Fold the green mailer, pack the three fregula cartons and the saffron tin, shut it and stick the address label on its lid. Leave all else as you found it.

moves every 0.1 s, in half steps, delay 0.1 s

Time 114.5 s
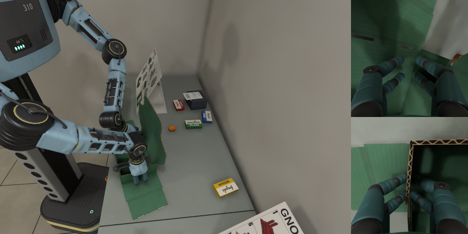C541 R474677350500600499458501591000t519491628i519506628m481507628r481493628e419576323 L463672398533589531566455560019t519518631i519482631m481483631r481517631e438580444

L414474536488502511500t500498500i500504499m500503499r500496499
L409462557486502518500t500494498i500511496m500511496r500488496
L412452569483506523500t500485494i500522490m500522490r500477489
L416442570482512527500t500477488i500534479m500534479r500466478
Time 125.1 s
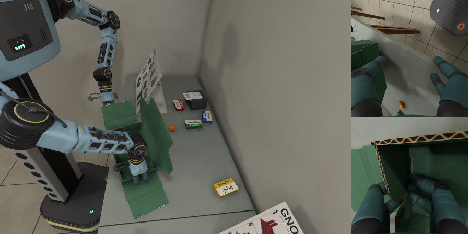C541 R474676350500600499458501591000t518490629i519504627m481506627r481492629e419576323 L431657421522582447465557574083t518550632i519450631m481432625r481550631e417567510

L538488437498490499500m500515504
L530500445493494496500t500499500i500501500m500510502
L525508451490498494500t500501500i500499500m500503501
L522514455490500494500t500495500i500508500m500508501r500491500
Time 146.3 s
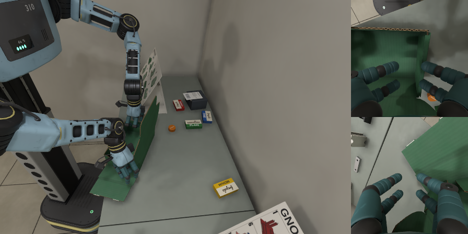C541 R467659341524594477432533566026t518479631i519521631m481521631r481479631e419560304 L461656410499600500518500598034t519525610i519476609m481475609r481526611e448560474

R519514487495482495500 L498448402
R514510490 L499466430
R505504497498494499500 L498482466
hold
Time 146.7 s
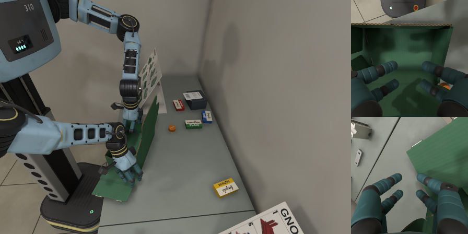C541 R471661339527593477428535560026t518479631i519521631m481521631r481479631e420560305 L462649397499600501518500598036t519527611i519474611m481474611r481526611e450560464

hold
hold
hold
hold
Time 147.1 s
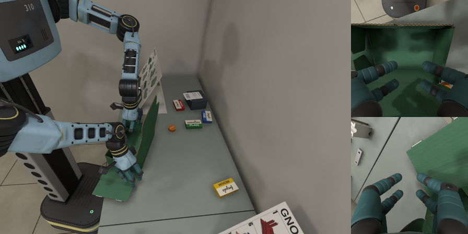C541 R470661339527593477428536559026t518479631i519521631m481521631r481479631e420560305 L461649397499600500518500598036t519527611i519474611m481474611r481526611e450560464

Lt500502502i500498502m500498502r500502502
L498500500t500510511i500489511m500489511r500510511
Lt500523518i500475519m500475519r500525519
Lt500532517i500466518m500466518r500534518
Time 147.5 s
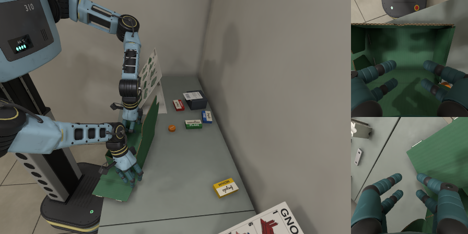C541 R470661339527593477428536559026t518479631i519521631m481521631r481479631e420560305 L462649397499600500518500598055t519536621i519465620m481465620r481535620e450560464

Lt500527510i500470511m500471511r500530511
Li500483504m500483504r500517504
Lt500508500i500491500m500491500r500509500
hold
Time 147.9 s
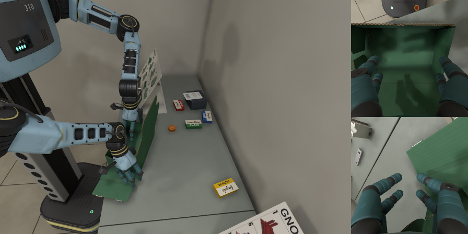C541 R470661339527593477428536559026t518479631i519521631m481521631r481479631e420560305 L462649397499600500518500598111t519564631i519436631m481437631r481564631e450560464

hold
L499510504t500497501i500504501m500504501r500496501
L500522508t500488503i500517504m500517504r500483504
L500530510t500495500i500505500m500505500r500495500
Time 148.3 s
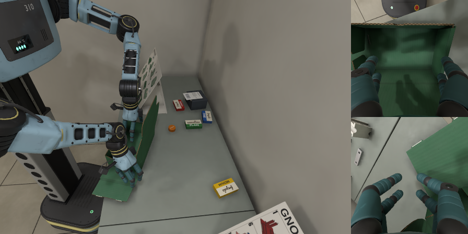C541 R470661339527593477428536559026t518479631i519521631m481521631r481479631e420560305 L462651397499600500518500598108t519562632i519438632m481438632r481562632e449561464

L500532510500498500500t500497499i500502499m500502499r500498499
L500532510t500500499i500498498m500498498r500502498
L500534510t500497500i500501499m500501499r500499499
L499534511t500496499i500503499m500503499r500497499e496512493
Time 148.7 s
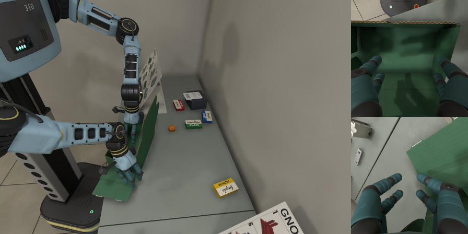C541 R470661339527593477428536559026t518479631i519521631m481521631r481479631e420560305 L462657399498600500517500599100t519558632i519442632m481442632r481558632e448564464

L500532510t500496500i500504500m500504500r500496500
L500532510t500496500i500504500m500504500r500496500
L500532510t500495500i500505500m500505500r500496500
L499532511r500496500
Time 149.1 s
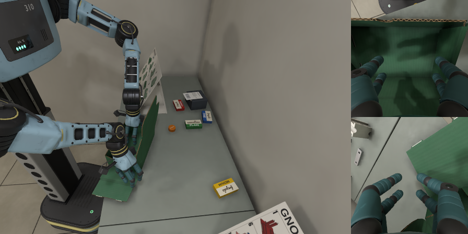C541 R470661339527593477428536559026t518479631i519521631m481521631r481479631e420560305 L463663401498600500517500599090t519553631i519446631m481446631r481554631e447566463

L499532511t500496500i500504500m500504500r500496500
L499532511t500496500i500504500m500504500r500496500
R494502501500498500500t500501500i500499500m500499500r500501500 L500532510t500495500i500505500m500505500r500496500
R479518514500494500500t500504499i500494499m500494499r500506499 L500532510r500496500
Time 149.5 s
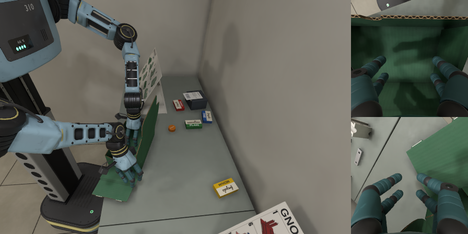C541 R470661339527593477428536559026t518479631i519521631m481521631r481479631e420560305 L463669402498600500517500599080t519547631i519451631m481451631r481550631e446569462

R461538524500488498500t500503500i500497500m500497500r500502500 L499532511t500496500i500505500m500505500r500496500
R447550536500482498500t500506498i500492497m500492497r500509497 L500532508t500497500i500505500m500505500r500496500
R444552541499478496500t500499500i500501500m500500501r500500501 L500530508t500496500i500505500m500505500r500496500
R445542553500470498500t500499501i500501501m500501501r500499501 L499530506i500504500m500504500r500496500
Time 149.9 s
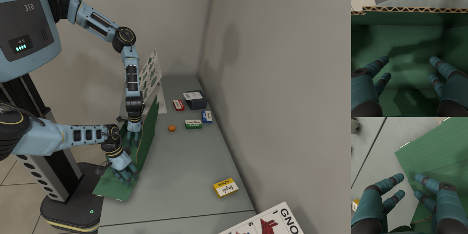C541 R463669345530593479423537552015t518484630i519515629m481515630r481485630e419565307 L463675404498600500517500599071t519543631i519456631m481456631r481545631e444572461

R454530565500462498500t500498501e495532520 L499528504i500503500m500503500
R470516577500468500500i500502501e501530531 L499520502t500492499i500512499m500512499r500488499
R487508581500480498500m500501500r500499500 L497518505t500488499i500517499m500517499r500482499
R514504581497492495500 Lt500489499
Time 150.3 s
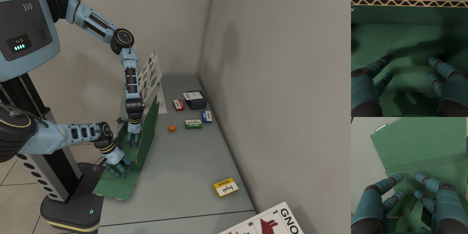C541 R457673357534593485415538537020t518482631i519518631m481517631r481482631e419570312 L463676404499600500517500599062t519539630i519460631m481460631r481542631e444573460

R536500578496496491500m500501500 Lt500494500i500512500m500512500r500486500
R555496565495498487500 Lt500501500i500505500m500505500r500493500
R565492548495500487500 Lt500504501i500501501m500500501r500496501
R550490529 Lt500505501i500499501m500498501r500497501
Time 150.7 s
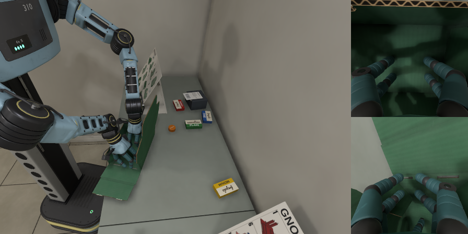C541 R465672368540590483417544534020t518482631i519518631m481518631r481482631e421574324 L463676403499600500517501599052t519533630i519465631m481466630r481538630e444573460

R523488511499500496500i500499500m500499500r500501500 Lt500505501i500498501m500497501r500499501
R491462498503498503500t500504499i500494498m500493498r500506498 Lt500506501m500497501r500500501
R468432485505498511500t500509497i500486495m500485495r500512495 Li500497500m500496500
R453414475507496519500t500518492i500473487m500473486r500526487 Lr500501500
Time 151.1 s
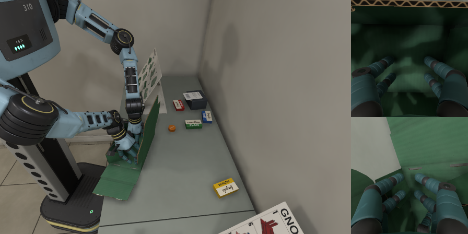C541 R465666369540590484417543534012t518485630i519514630m481513630r481488629e422570321 L463676404499600500517500599053t519534631i519464631m481465631r481537631e444573460

R446416464509494527500t500520490i500471484m500471483r500528484
R433442446510494531500t500521488i500470479m500470478r500530479e483440414 Lm500495501r500502501
R422472433511492534500t500514493i500481488m500477486r500522486 Lt500506501i500496501
R413496424511492536500t500495504i500507505m500505504r500494504
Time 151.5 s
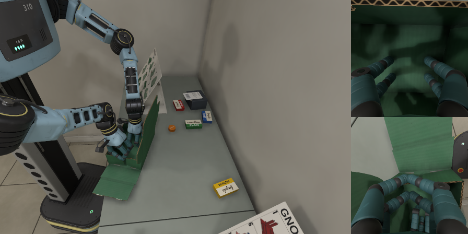C541 R454656361526596490410528533000t518493627i519503625m481505627r481496627e420560306 L463676404499600500517500599054t519534631i519464630m481465630r481537631e444573460

R416508426511492536500
R442506448509496527500i500507505 Lt500506500
R469504475504498516500t500500502i500503503m500501502r500498503
Rt500502501i500499501m500498501r500501501 Lr500502500
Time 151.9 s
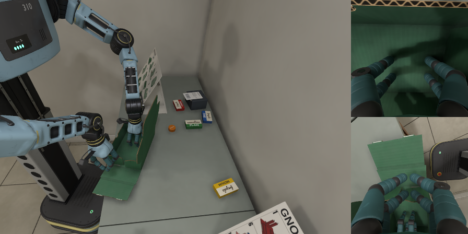C541 R443657351510599497405511530005t518488631i519509631m481510631r481490630e414557296 L463676404499600500517500599057t519538631i519464631m481465630r481537631e444573460

Rt500503500i500497500
Rt500505500i500496500m500496500r500504500
Rt500503500i500499500m500498500r500502500
Rt500511495i500485492m500484492r500516492
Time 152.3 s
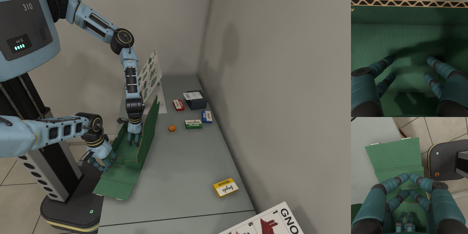C541 R442657351509599496405510530000t518492632i519507631m481507631r481492631e414557296 L463676404499600500517500599059t519539631i519464631m481465630r481537630e444573460

Rt500522486i500468478m500467477r500532478 Lr500503501
R502502500t500525484i500464473m500464472r500536473
Rt500517489i500473482m500473481r500527482
Rt500510494i500482489m500482489r500518489
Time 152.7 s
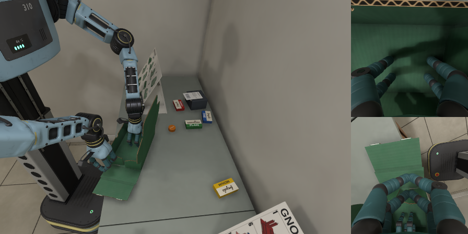C541 R443657351509599496405510530000t518495630i519505630m481504630r481495630e414557296 L463676404499600500517500599059t519539631i519464631m481465630r481537630e444573460

Rt500503498i500492495m500492495r500508495
Rt500499500i500499499m500499499r500501499
Rt500499500i500500499r500501499
R498498492503512503500t500497500i500502500m500502499r500498499
R492494477509536510500t500487501i500513501m500513501r500487501
R488492462514556515500t500476501i500526502m500526501r500475501
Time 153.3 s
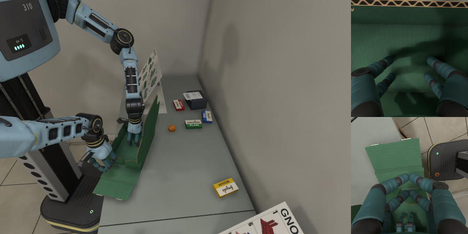C541 R442657350508600497406509534000t518491630i519507630m481507630r481492630e412557295 L463676404499600500517500599059t519539631i519464631m481465630r481537630e444573460

R485492454517566518500t500475501i500528501m500528501r500473501
R484494452519570518500t500483500i500520500m500520500r500481500
R484498450519570518500t500493500
R483502449521570518500i500503500m500503500r500497500
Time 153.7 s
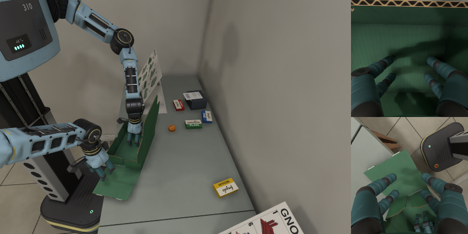C541 R439655342498600506427494568051t518466631i519533631m481533631r481467631e404556287 L463676404499600500517500599059t519539631i519464631m481465630r481537630e444573460

R481508447522570515500
R478516444524570515500t500501500i500499500m500499500r500501500e440494463
R475524442526570512500
R473530441527568510500
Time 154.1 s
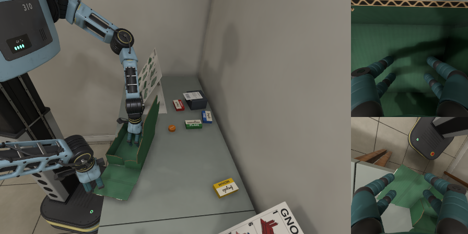C541 R436657333495597522463478590053t518466631i519534631m481535631r481465631e393556281 L463676404499600500517500599059t519539631i519464631m481465630r481537630e444573460

R471534439529568507500t500501500i500499500m500499500r500501500
R471538439530568505500m500499500
R471540439530568503500
R477532448523556503500
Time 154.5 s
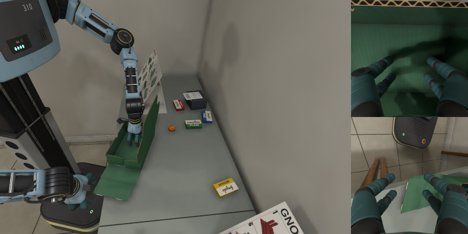C541 R431663323503592540503460592051t518467631i519534631m481534631r481466631e382557277 L463676404499600500517500599059t519539631i519464631m481465630r481537630e444573460

R486520468513534501500
hold
hold
R500500502
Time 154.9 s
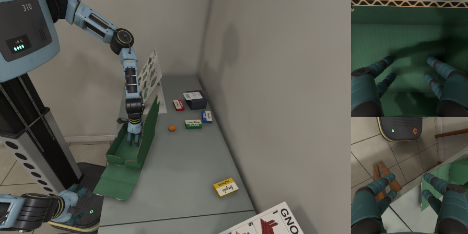C541 R428666317511588545521453586051t518467631i519533631m481534631r481466631e378558276 L463676404499600500517500599059t519539631i519464631m481465630r481537630e444573460

hold
hold
hold
R501500504
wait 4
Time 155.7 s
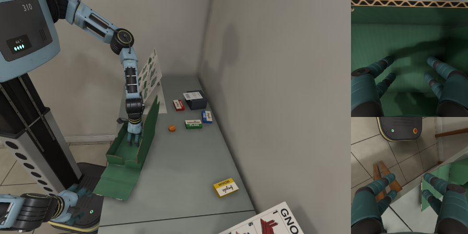C541 R428666317511588545521453586051t518467631i519533631m481534631r481466631e378558276 L463676404499600500517500599059t519539631i519464631m481465630r481537630e444573460

Rt500495501i500505501m500504501r500496501
Rt500485502i500515502m500515502r500485502
Rt500474501i500526501m500526501r500474501
Rt500474499i500528499m500528499r500472499
Rt500481498i500521498m500521498r500479498
hold
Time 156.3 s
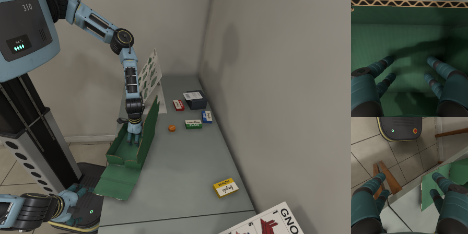C541 R428666317511588545521453586102t518440633i519558633m481558633r481442633e378558276 L463676404499600500517500599059t519539631i519464631m481465630r481537630e444573460

hold
hold
R498524492502502500500
R494552483506502501500
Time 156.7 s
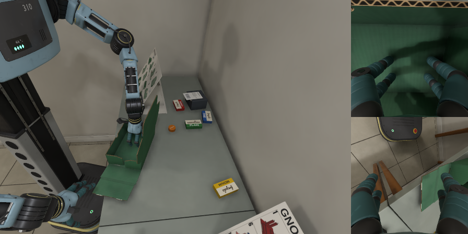C541 R428667317511588545521453586112t518434631i519565631m481566631r481435631e378559277 L463676404499600500517500599059t519539631i519464631m481465630r481537630e444573460

R492570475508502498500
R492576475510502498500
R493578481
R496576493504502499500
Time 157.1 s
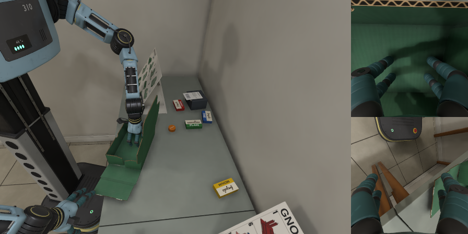C541 R427679313512586550522448583112t518434631i519566631m481566631r481434631e379569281 L463676404499600500517500599059t519539631i519464631m481465631r481537630e444573460

R502562516e523550535
R508540539i500499500m500499500r500501500
R510502551500500498500t500505501i500493502m500493502r500507502
R510470551500498498500t500504500i500496500m500496500r500504500
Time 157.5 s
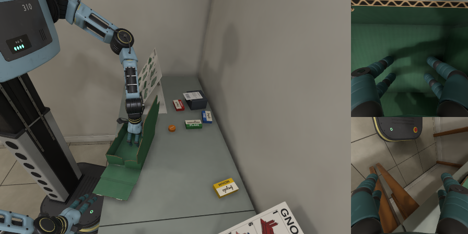C541 R427688316513585551522447582112t518434631i519565631m481565631r481435631e382575286 L463676404499600500517500599059t519539631i519464631m481465631r481537630e444573460

R511444543502496500500t500510503i500485504m500485504r500515504
R511430534504492499500t500519504i500470504m500470504r500530504
R512426532506490501500t500531502i500453499m500453499r500547499
R515428535506486499500t500529500i500456496m500456496r500544496
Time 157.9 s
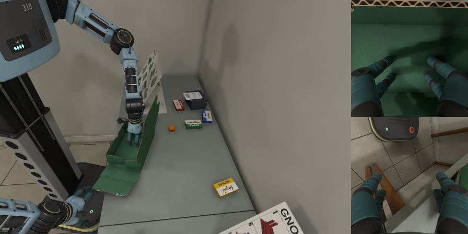C541 R429679323512584553519446582081t518449635i519546636m481546636r481454636e382568281 L463676404499600500517500599059t519539631i519464631m481465631r481537630e444573460

R524432537506482501500t500523497i500466491m500466491r500534491
R532436539504478501500t500513495i500482491m500482491r500518491e521472495
R543442541504480501500t500499498i500502498m500503498r500498498e533478502
R549450541502486500500t500484499i500526503m500528503r500474503
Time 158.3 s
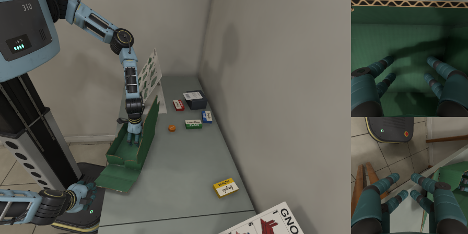C541 R433667329507583556510444582014t518477632i519507628m481506628r481492628e385563280 L463676404499600500517500599059t519539631i519464631m481465631r481537630e444573460

R556456544t500472500i500543504m500544504r500458504
R557460548500500500500t500478499m500542502r500464502
R554464553500506500500i500524499m500535497
R548468560500512500500t500498499i500509498m500523495r500492498
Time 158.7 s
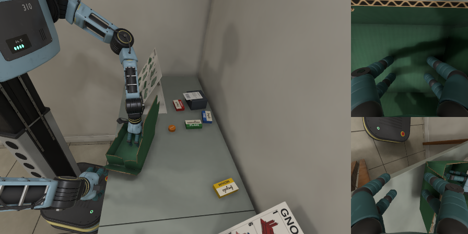C541 R442659337505582557507443582076t518452631i519544632m481543632r481456632e391561282 L463676404499600500517500599059t519539631i519464631m481465631r481537630e444573460

R535472568500516500500m500515496
R526476572500516500500m500504499r500499500e536488514
R515488568504510499500t500505500i500493500m500488502r500506500
R511500561508504500500t500501500i500499500m500490502r500501500
